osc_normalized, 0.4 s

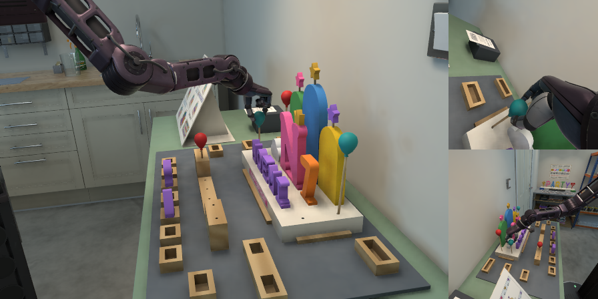R 603 -224 158, 18 2 -98, 98 7 18, 19, tips 13 17 104, 13 58 105, 5 38 52, -9 35 47, -18 35 43. Base. Camera -62 -1059 463, 51 79 -36, 83 -56 -6

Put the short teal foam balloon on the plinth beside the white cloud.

[-0.001, -0.002, -0.055, 0.000, 0.000, 0.000, 0.91, 0.000, 0.000, 0.000, 0.000, 0.000, 0.000, 0.000, 0.000, 0.000, 0.000, 0.000, 0.000, 0.000, 0.000, 0.000, 0.000, 0.000, 0.000]
